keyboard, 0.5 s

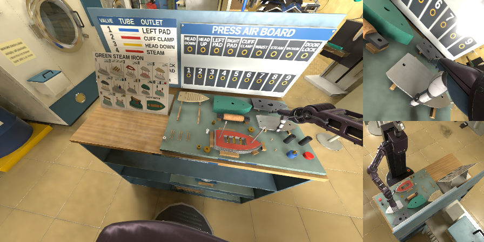R 468 475 383, 0 100 -1, 16 1 99, 81, tips 13 -2 104, 21 112 91, 3 118 95, -13 114 90, -29 100 76. Base. Head 14 50. Camera 515, 0 76 65, 100 0 0

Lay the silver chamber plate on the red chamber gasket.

> f6 index -2 -7 6 middle 0 -7 4 ring 1 -7 5
